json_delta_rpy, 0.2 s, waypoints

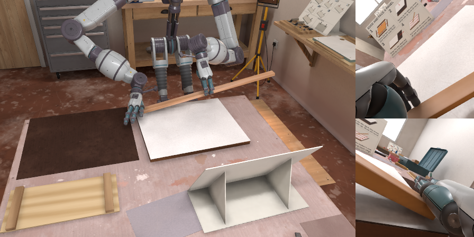R 561 -372 727, 46 -12 -88, 78 -42 46, 33, tips 67 130 91, 37 177 119, 6 189 125. L 547 13 868, 3 17 -99, -100 0 -3, 28, tips 16 -32 153, 30 -80 154, 6 -81 154. Base. Camera 1864 -549 1678, -78 24 -57, 28 96 2

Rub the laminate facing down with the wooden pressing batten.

{"right": {"position": {"x": 52.4, "y": -4.7, "z": -22.8}, "rotation": {"roll": -2.9, "pitch": -0.1, "yaw": -0.5}, "grip": 0.28, "thumb": {"thumb_x": 0.6, "thumb_y": -0.8, "thumb_z": 0.8}, "index": {"index_x": -0.2, "index_y": 0.1, "index_z": 0.3}, "middle": {"middle_x": -0.1, "middle_y": -0.7, "middle_z": 0.6}}, "left": {"position": {"x": 50.9, "y": -2.4, "z": -1.0}, "rotation": {"roll": -0.1, "pitch": 0.1, "yaw": 0.1}, "grip": 0.11, "thumb": {"thumb_x": 10.0, "thumb_y": -29.0, "thumb_z": -9.0}, "index": {"index_x": -0.7, "index_y": 17.4, "index_z": -5.8}, "middle": {"middle_x": 0.0, "middle_y": 9.1, "middle_z": -3.0}}}
